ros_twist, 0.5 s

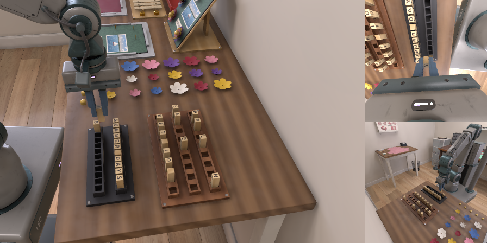R 316 88 106, 1 0 -100, -98 -19 -1, 13. Camera 495 -490 611, 1 73 -68, 100 1 3

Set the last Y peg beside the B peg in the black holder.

twist: {linear: {x: -0.022, y: -0.002, z: -0.082}, angular: {x: 0.00, y: 0.00, z: 0.00}}
gripper: {position: 0.000}
